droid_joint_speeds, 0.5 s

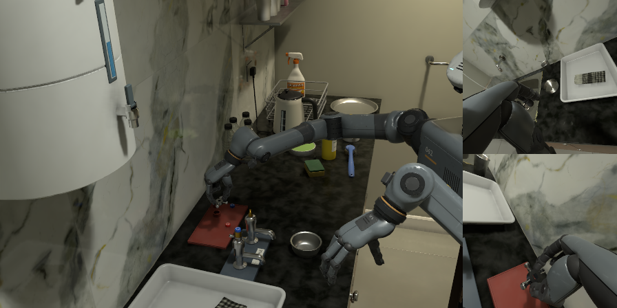R joints 53 62 -46 86 59 -61 32, 717 -314 1022, 1 0 -100, 100 6 1, 9, tips 16 29 123, 25 64 124, 6 44 64, -13 42 57. L joints 32 75 1 126 72 -97 43, 523 307 1208, 0 0 -100, -100 0 0, 96, tips 17 13 122, 29 -106 123, 6 -107 125, -18 -107 121. Torso joints 684. Base. Camera 890 1052 1895, -14 -88 -46, -98 19 -5

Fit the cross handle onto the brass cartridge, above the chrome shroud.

[-0.14, 0.15, -0.02, 0.75, -0.44, -0.59, 1.20, 1.00, 0.000, 0.000, 0.000, 0.000, 0.000, 0.000, 0.000, 0.001, -0.002, 0.000, 0.002, -0.002, 0.00, 0.00, 0.00, 0.00, 0.00, 0.00, 0.00, 0.00, 0.000, 0.000, 0.000, 0.000, 0.000, 0.000, 0.000, 0.000, 0.000, 0.000, 0.000, 0.000, 0.000, 0.000, 0.000, 0.000]
